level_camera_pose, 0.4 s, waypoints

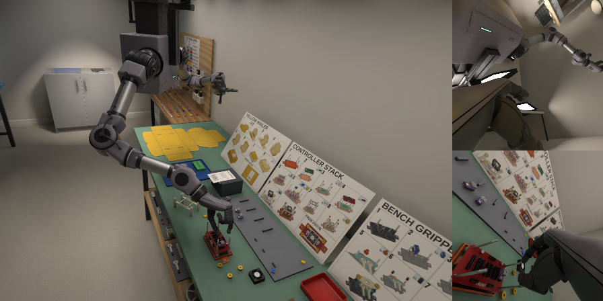R 38 628 670, 22 85 -48, 98 -17 14, 9, tips 15 29 124, 22 63 126, 5 43 70, -11 40 62, -27 39 55. L 32 311 1386, 64 -18 -75, 75 39 54, 96, tips 15 12 123, 26 -105 124, 5 -106 125, -16 -106 122, -40 -102 103. Base. Camera 727, 3 44 90, 100 -7 0
R509657417522585452598483514009t500500500i500500500m500500500r500500500l500500500 L508578597564482425575539554096t500500500i500500500m500500500r500500500l500500500 B500500500

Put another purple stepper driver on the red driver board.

R525664454516595475598489519009m500500504r500500504l500499505
